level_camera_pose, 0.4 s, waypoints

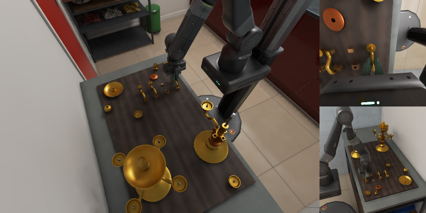R 57 669 596, 5 99 -11, 91 0 42, 10. Base. Camera 1581, -4 84 54, 100 4 0
R514667399505599489591500542010 B500500500

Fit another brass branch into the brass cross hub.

R514658396506599489589500546000
